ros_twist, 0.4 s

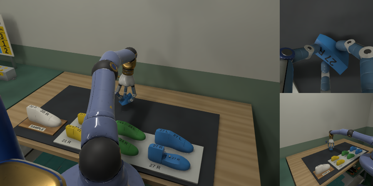R 651 194 73, -10 9 -99, 77 -62 -14, 39, tips 0 -23 145, 28 13 146, -26 12 146. Base. Camera -283 -235 731, 80 29 -52, 34 -94 0

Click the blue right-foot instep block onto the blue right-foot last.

twist: {linear: {x: -0.126, y: -0.147, z: 0.121}, angular: {x: -0.01, y: -0.01, z: 0.95}}
gripper: {position: 0.024}
thumb: {thumb_x: 0.000, thumb_y: 0.000, thumb_z: 0.000}
index: {index_x: 0.000, index_y: 0.000, index_z: 0.000}
middle: {middle_x: 0.000, middle_y: 0.000, middle_z: 0.000}
cmd_vel: {linear: {x: 0.000, y: 0.000}, angular: {z: 0.000}}
